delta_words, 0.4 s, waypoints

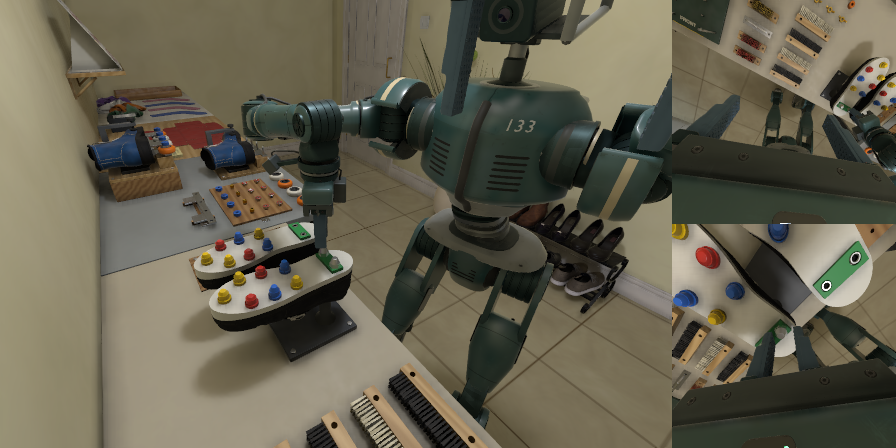R -25 332 505, 1 100 0, 3 0 100, 26. L 136 46 225, 0 100 0, -74 0 68, 110. Base. Camera 527, 0 52 86, 100 -1 0

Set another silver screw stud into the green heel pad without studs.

R left 99 up 8 away 120 ccw 12 L right 0 B500500500
